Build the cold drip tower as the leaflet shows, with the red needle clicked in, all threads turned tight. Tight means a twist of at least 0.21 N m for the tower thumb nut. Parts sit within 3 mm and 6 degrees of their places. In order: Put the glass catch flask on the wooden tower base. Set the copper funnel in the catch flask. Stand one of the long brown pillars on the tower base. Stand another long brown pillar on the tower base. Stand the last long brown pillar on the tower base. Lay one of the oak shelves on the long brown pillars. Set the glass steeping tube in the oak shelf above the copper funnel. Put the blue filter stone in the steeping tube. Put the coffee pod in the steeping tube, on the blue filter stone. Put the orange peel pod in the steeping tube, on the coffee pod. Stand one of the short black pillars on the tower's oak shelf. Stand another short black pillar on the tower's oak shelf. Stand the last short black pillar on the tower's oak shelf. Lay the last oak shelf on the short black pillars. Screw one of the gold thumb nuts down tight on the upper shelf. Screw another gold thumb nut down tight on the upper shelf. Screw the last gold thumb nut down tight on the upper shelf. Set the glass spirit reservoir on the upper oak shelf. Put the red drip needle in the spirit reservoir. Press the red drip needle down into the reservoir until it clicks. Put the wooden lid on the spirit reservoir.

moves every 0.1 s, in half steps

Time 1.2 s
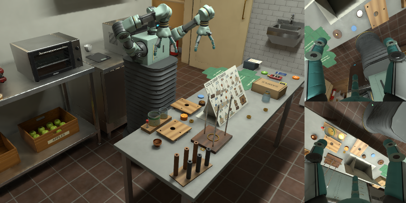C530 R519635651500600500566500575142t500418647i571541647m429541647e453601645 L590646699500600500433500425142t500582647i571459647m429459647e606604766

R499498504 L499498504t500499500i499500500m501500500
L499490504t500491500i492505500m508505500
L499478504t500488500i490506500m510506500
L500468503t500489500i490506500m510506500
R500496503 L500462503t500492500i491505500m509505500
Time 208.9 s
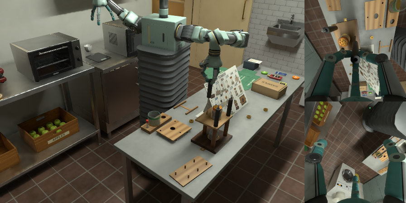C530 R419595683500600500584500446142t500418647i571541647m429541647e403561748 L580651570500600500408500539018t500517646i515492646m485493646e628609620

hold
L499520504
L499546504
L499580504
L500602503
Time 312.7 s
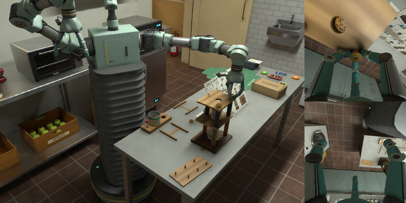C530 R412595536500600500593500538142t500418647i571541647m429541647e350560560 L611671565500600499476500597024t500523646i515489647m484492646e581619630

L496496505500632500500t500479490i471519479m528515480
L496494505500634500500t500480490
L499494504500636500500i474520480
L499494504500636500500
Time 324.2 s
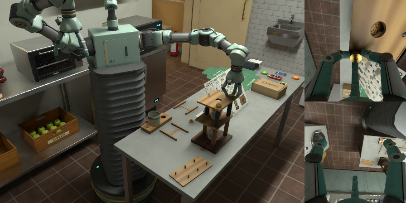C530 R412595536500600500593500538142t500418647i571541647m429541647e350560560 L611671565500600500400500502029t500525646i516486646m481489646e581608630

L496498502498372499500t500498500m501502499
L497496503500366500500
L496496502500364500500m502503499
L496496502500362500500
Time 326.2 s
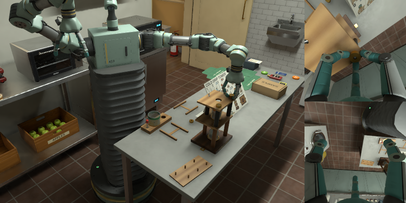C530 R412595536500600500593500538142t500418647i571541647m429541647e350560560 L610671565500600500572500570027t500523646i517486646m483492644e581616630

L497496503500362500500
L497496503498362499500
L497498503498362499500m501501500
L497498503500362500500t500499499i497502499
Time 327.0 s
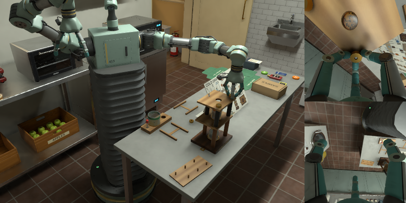C530 R412595536500600500593500538142t500418647i571541647m429541647e350560560 L611671565500600500434500575026t500524645i515487645m482490645e581620629

Li499501500
Lt500497499
hold
Li500501500
Lt500496499i496507498m506503498
L497496503500502500500t500490497i489511494m513507494
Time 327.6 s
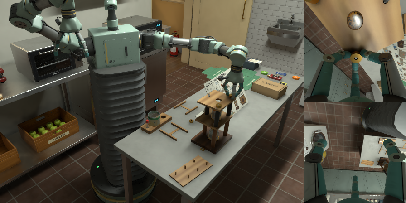C530 R412595536500600500593500538142t500418647i571541647m429541647e350560560 L611671565500600500428500570025t500523645i514488645m483490645e581621629

L497496503500506500500t500486494i483513490m518511490
L496496502500512500500t500484493i481514488m520512489
L496496502498524499500t500483492i480515487m520512488
L495496503498542499500t500481490i479515485m522513486
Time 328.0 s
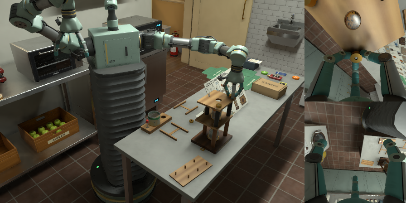C530 R412595536500600500593500538142t500418647i571541647m429541647e350560560 L611671565500600500435500576023t500522645i513488645m484492645e581620629

L495496503500566500500t500479490i478517484m524513485
L495496503500592500500t500480490
L497496503501612498500
L497496503501624498500
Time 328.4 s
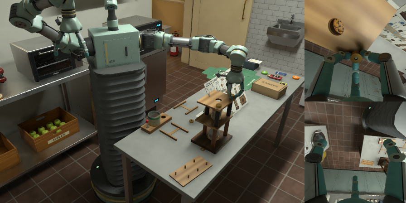C530 R412595536500600500593500538142t500418647i571541647m429541647e350560560 L610671565500600500482500598022t500522645i512487645m484492645e581619630

L497496503501626498500t500483491i482517486m521511487
L497496503500628500500t500484492i483517487m520511488
L499496504500628500500t500481491i480518485m522512486
L499496504500628500500t500480490i479518484m524513485
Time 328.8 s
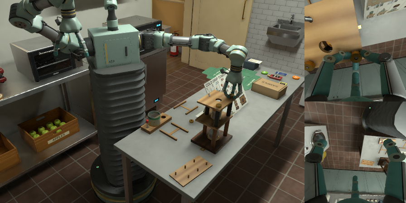C530 R412595536500600500593500538142t500418647i571541647m429541647e350560560 L610671565500600500553500585023t500522645i512487645m484492645e581617630

L500496503498626499500i479519484
L502496504498626499500
L502496504498628499500
L503496503501628498500
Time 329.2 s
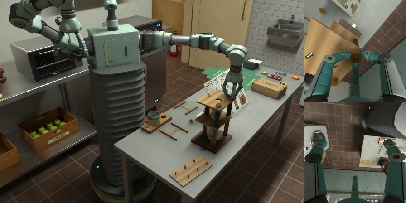C530 R412595536500600500593500538142t500418647i571541647m429541647e350560560 L610671565500600499596500528022t500522645i512487645m484492645e582615631

L503496503501628498500
L504496501501628498500
L503496500498606499500
L503496500498566499500
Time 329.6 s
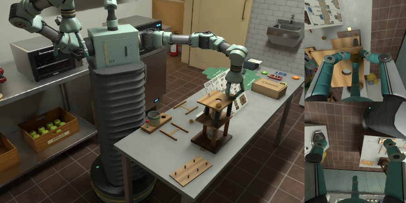C530 R412595536500600500593500538142t500418647i571541647m429541647e350560560 L610671566500600500592500462022t500521645i513487645m484491645e581613630

hold
Li479520483m523513485
hold
hold
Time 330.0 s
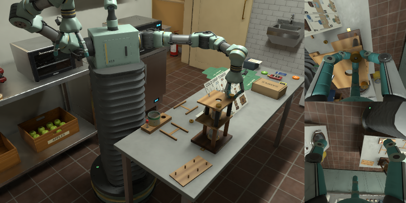C530 R412595536500600500593500538142t500418647i571541647m429541647e350560560 L610671566500600500589500455022t500521645i513487645m484491645e581613631

L503496500498522499500t500476487i474523478m528515480
L503496500498548499500t500466477i464529461m538521464
L503496500498584499500t500465476i463529459m539522462
L503496500498612499500i464530459m540522462
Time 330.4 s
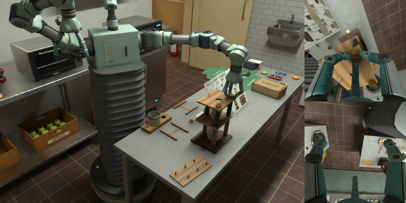C530 R412595536500600500593500538142t500418647i571541647m429541647e350560560 L610672566500600500571500430021t500520644i511486644m484492644e581613631

L501494498498630499500
L501494498500630497500
L501494496500594497500
L501494496498552499500
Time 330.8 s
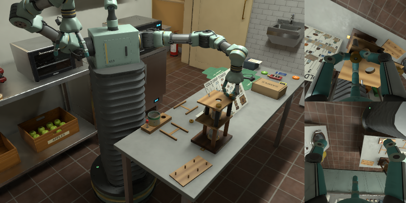C530 R412595536500600500593500538142t500418647i571541647m429541647e350560560 L610672566500600500514500401021t500520644i510486644m484492644e581611631

hold
L500494497i466532460m541521461
L500494497500502500500
hold
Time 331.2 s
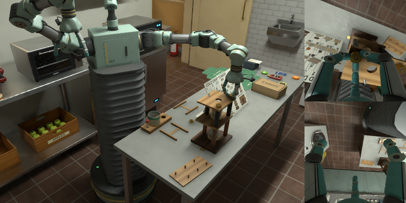C530 R412595536500600500593500538142t500418647i571541647m429541647e350560560 L610672566499600500509500400021t500520644i511486644m484492644e581611631

hold
hold
L500494497498498499500t500481490i478518483m524513484
L500494497498492499500t500499500i499500500m501500500
L500494497498474499500t500501500i501500500m499500500
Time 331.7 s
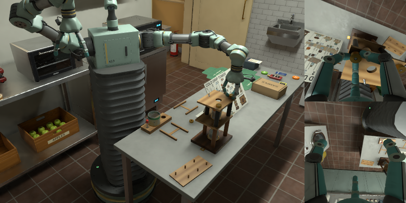C530 R412595536500600500593500538142t500418647i571541647m429541647e350560560 L610671566499600500511500401025t500521645i511484645m482490645e581611630

L497496497498450499500t500502500i501500500m500500499
L497496497498424499500m501501499
L496496499500404500500
L497496500500392500500t500499500m502503499
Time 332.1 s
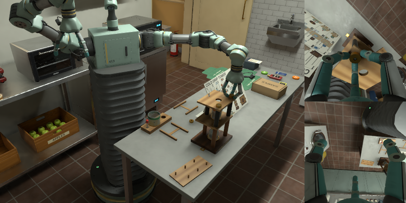C530 R412595536500600500593500538142t500418647i571541647m429541647e350560560 L611671566500600499551499414028t500523645i514484645m481488645e581611631

L496496499500386500500t500498500i498502499m502504499
L496496499500384500500
L496496499500390500500i497502498m503504499
L497496500500422500500i496502498m503504499
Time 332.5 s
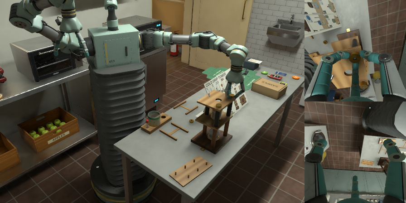C530 R412595536500600500593500538142t500418647i571541647m429541647e350560560 L610671565500600500592500461027t500521645i515485645m481490645e581613631

L497496500500456500500i495502498
Li494502497
Lm503503498
Lt500499499i493502497
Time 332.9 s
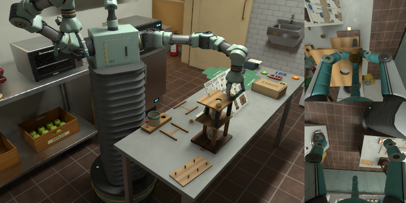C530 R412595536500600500593500538142t500418647i571541647m429541647e350560560 L610671565500600500596500472026t500521645i515485645m481491645e581613630

Li493502497m504503498
L497496500500502500500t500489496i486515491m517509492
L497496500500504500500t500475487i471524476m533518476
L497496500500508500500t500466477i461529459m542523460
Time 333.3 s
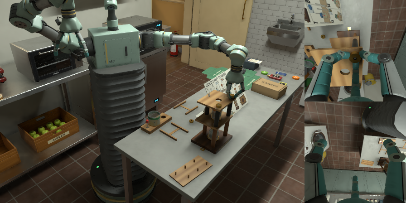C530 R412595536500600500593500538142t500418647i571541647m429541647e350560560 L610671565500600500596500471022t500519644i514486645m483492644e581613630

L497494500498510499500
L498494499498524499500m541521461
L498494499498542499500i462528461
L498494499500568500500
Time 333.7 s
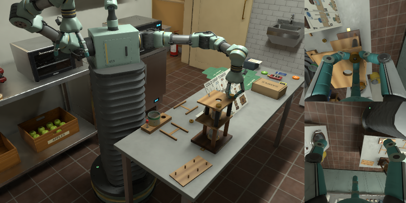C530 R412595536500600500593500538142t500418647i571541647m429541647e350560560 L610671566500600500590500456022t500519644i513486644m482493644e581613631

L498494499500598500500
L498494499500596500500
L498494499498566499500
L498494499498532499500m543519461
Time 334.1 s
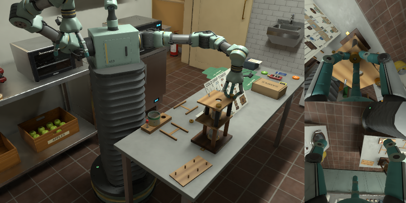C530 R412595536500600500593500538142t500418647i571541647m429541647e350560560 L610671565500600500561500421022t500518644i512485644m482493644e581612630

hold
hold
hold
L500494500500534500500
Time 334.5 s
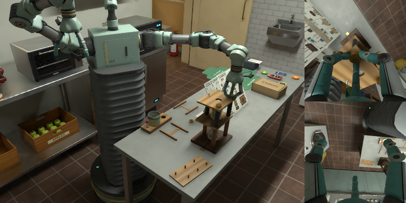C530 R412595536500600500593500538142t500418647i571541647m429541647e350560560 L610671565500600500558500419022t500518644i512485644m482493644e581612630

L500494500500566500500
L500494500501592498500
L500494500500594497500
L500494500498570499500
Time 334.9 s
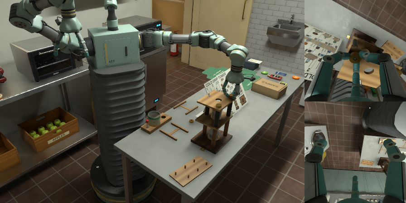C530 R412595536500600500593500538142t500418647i571541647m429541647e350560560 L610671565500600500514500401022t500518644i512485644m482493644e581611630

L500494500498540499500
Li464530461m544518461
hold
hold
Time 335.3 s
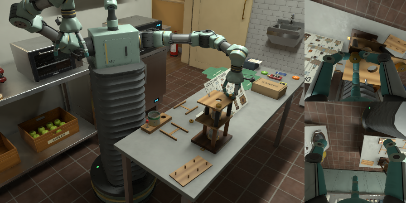C530 R412595536500600500593500538142t500418647i571541647m429541647e350560560 L610671565500600500503500400022t500518644i512485644m482493644e581611630

hold
L501494498500532500500
L501494498500566500500
L501494498498592499500
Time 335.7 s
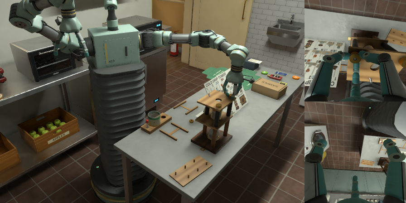C530 R412595536500600500593500538142t500418647i571541647m429541647e350560560 L610671565499600500482500402022t500518644i512485644m482493644e581610630

L501494498498596499500
L501494498498570499500
Lm544518460
hold
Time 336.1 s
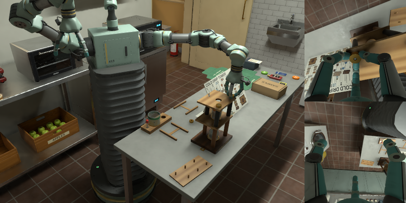C530 R412595536500600500593500538142t500418647i571541647m429541647e350560560 L610671565499600500448500415022t500518644i512486644m482493644e581610629

hold
hold
hold
L501494498498534499500
L501494498498568499500m545517460
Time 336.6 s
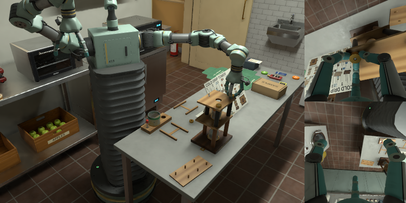C530 R412595536500600500593500538142t500418647i571541647m429541647e350560560 L610671565499600500444500417022t500518644i512486644m482493644e581609629

L501494498498592499500
L501494498500596497500
L503494497498570499500
L503494497498540499500
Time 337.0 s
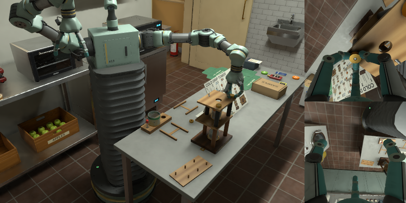C530 R412595536500600500593500538142t500418647i571541647m429541647e350560560 L610671565500600500411500454022t500519644i513486644m482492644e581609629

hold
hold
hold
hold
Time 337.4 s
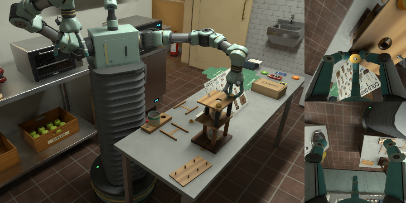C530 R412595536500600500593500538142t500418647i571541647m429541647e350560560 L610671565500600500409500460022t500519644i513486644m482492644e581609629

L501494496498532499500
L501494496498566499500
L501494496498592499500
L501494496498596499500
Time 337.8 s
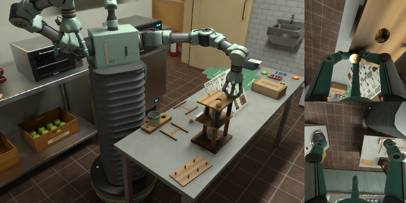C530 R412595536500600500593500538142t500418647i571541647m429541647e350560560 L610672565500600500400500494022t500519644i513486644m482492644e580608629

L501494496498570499500
L501494496498540499500
hold
hold
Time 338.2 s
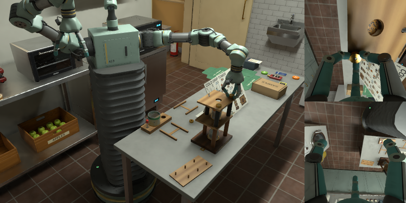C530 R412595536500600500593500538142t500418647i571541647m429541647e350560560 L610672565500600500402500517022t500519644i513487644m483492644e580608629

hold
hold
L501494496498498499500t500482490i478517484m526512484
L501494496498492499500t500499500i499500500m501500500
L501494496498474499500t500501500i501499500m499499500
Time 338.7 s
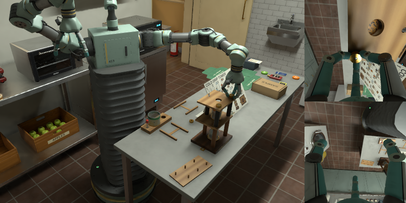C530 R412595536500600500593500538142t500418647i571541647m429541647e350560560 L611671565500600500401500516024t500521644i513487645m481493645e580608629

L500494497500452500500
L498496499500426500500t500499499
L497496500500406500500
L496496502498392499500t500498499m503501499
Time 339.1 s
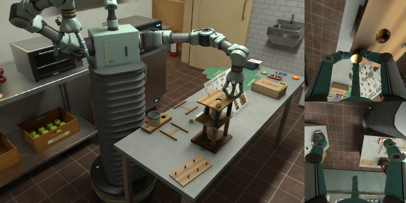C530 R412595536500600500593500538142t500418647i571541647m429541647e350560560 L611671565500600500402500481028t500523645i514486644m479489646e580608629

L495496503498388499500t500497499
L495496503500388500500m503504499
L496496502500394500500m503505498
L494496500500422500500t500498499m503506498
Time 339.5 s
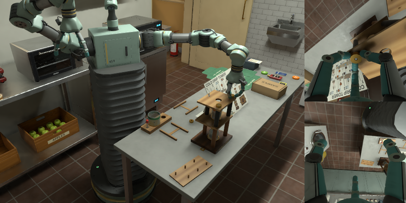C530 R412595536500600500593500538142t500418647i571541647m429541647e350560560 L611671565500600500433500426027t500522644i514486644m480488646e581609629

Lm503506498
Lm504506498
Lm504507498
Lm505507497
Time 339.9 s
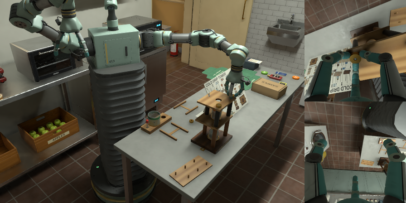C530 R412595536500600500593500538142t500418647i571541647m429541647e350560560 L611671565500600500448500415027t500521644i515485645m479490646e581609629

hold
Lm506506497
L497496500500500500500m506506497
L497496500500498500500i499501500m506507497
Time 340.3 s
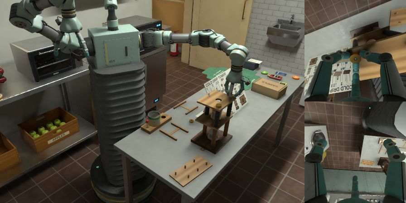C530 R412595536500600500593500538142t500418647i571541647m429541647e350560560 L611671565500600500448500414027t500521644i515486645m479491645e581609629

L497496500500484500500m507507497
L497496500498464499500
L497496500498438499500m507507496
L497496500500416500500
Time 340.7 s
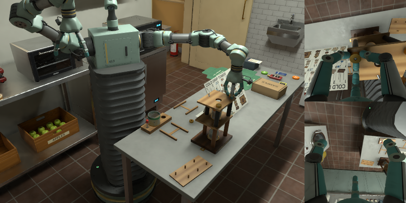C530 R412595536500600500593500538142t500418647i571541647m429541647e350560560 L611671565500600500470500405026t500521644i515486645m480491645e581610630

L497496500500400500500m508507496
L496496499500392500500t500500499i498501499
L497496500498388499500m508507496
L497496500498386499500
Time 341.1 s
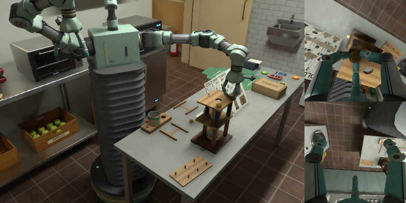C530 R412595536500600500593500538142t500418647i571541647m429541647e350560560 L610671565500600500531500405026t500521643i516485645m481492645e581611630

L498496499498406499500t500500501
L498496499500442500500m507506496
L500496500500474500500
Li496503498
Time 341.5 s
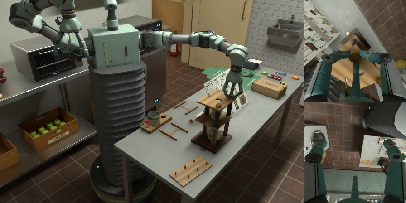C530 R412595536500600500593500538142t500418647i571541647m429541647e350560560 L610671565500600500560500420026t500521644i516484645m482493645e581612630

Lm506505496
Li495503498
Lt500501502i504504501m501499500
L500496500498504499500t500498500i496509498m507501498
